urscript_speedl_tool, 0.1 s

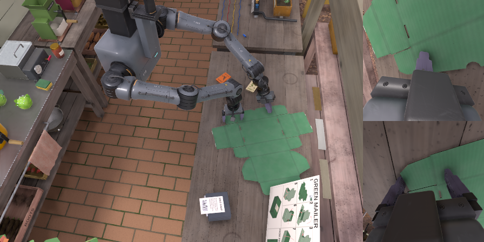R 181 1394 874, 3 100 0, 100 -3 6, 94. L 407 1391 917, 33 85 -41, -81 48 34, 0. Base. Camera 1408, -8 85 53, 100 9 0

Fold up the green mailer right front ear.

speedl(in_tool([-0.001, 0.004, -0.006, 0.05, 0.24, -0.01]), a=5) # right
rq_move(0) # right
speedl(in_tool([0.000, 0.000, 0.000, 0.00, 0.00, 0.00]), a=5) # left
rq_move(254) # left
set_base([0.000, 0.000, 0.00])
